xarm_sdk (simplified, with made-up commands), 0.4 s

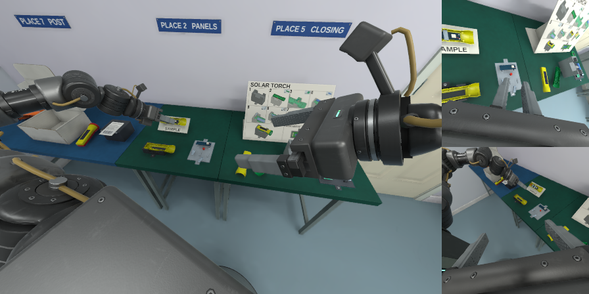R 321 82 1249, 12 81 -57, 99 -12 4, 110. L 463 507 1038, 68 -25 -69, -6 -95 30, 24. Camera 119 43 1424, 60 37 -71, 52 -85 0
right.set_servo_cartesian([321.3, 82.3, 1248.8, 175.9, -55.3, 86.5])
right.set_gripper_position(850)
left.set_servo_cartesian([462.9, 506.8, 1038.3, 156.6, -41.3, 12.6])
left.set_gripper_position(183)

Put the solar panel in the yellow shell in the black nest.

right.set_servo_cartesian([321.6, 82.3, 1248.7, 176.0, -55.3, 86.5])
left.set_servo_cartesian([539.1, 485.9, 970.8, 158.7, -30.1, 19.8])
